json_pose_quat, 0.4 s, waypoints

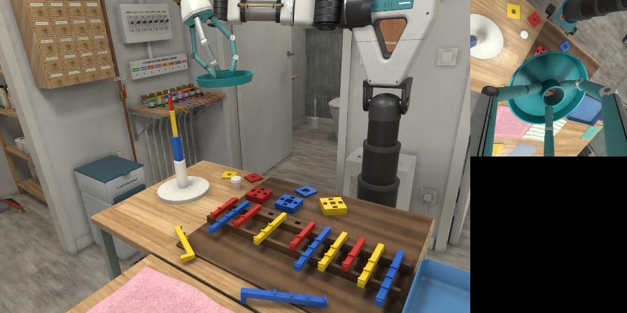R 488 -297 1226, -2 37 -93, -3 93 38, 37, tips 0 -19 198, 24 15 199, -24 15 199. Base. Camera 1140 267 1339, -71 -59 -38, -61 79 -7
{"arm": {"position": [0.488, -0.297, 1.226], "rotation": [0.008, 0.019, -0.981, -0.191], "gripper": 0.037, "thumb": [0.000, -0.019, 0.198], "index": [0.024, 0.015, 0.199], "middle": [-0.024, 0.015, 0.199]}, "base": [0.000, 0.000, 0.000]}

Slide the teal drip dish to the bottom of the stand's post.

{"arm": {"position": [0.520, -0.462, 1.230], "rotation": [-0.043, -0.246, -0.951, -0.182], "gripper": 0.023, "thumb": [0.000, -0.004, 0.194], "index": [-0.002, 0.004, 0.191], "middle": [0.003, 0.003, 0.190]}}
